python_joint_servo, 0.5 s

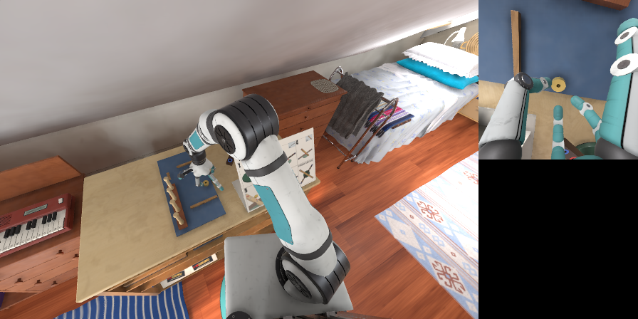R joints -36 39 101 0 40 57, 498 320 69, 0 0 -100, 93 -36 0, 46, tips 0 -31 147, 112 -37 129, 19 25 146, -18 25 147, -107 -35 135. Torso joints 689. Base. Camera 17 183 828, 61 -5 -79, -8 -100 0
arm.servo_j([-0.628, 0.677, 1.767, 0.004, 0.699, 0.993])
arm.gripper.move(0.046)
arm.move_thumb(0.000, -0.031, 0.147)
arm.move_index(0.112, -0.037, 0.129)
arm.move_middle(0.019, 0.025, 0.146)
arm.move_ring(-0.018, 0.025, 0.147)
arm.move_little(-0.107, -0.035, 0.135)
torso.move(0.689)
base.move(0.000, 0.000, 0.000)

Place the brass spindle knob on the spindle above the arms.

arm.servo_j([-0.629, 0.763, 1.753, 0.004, 0.626, 0.993])
arm.move_index(0.112, -0.036, 0.129)
arm.move_little(-0.110, -0.036, 0.131)
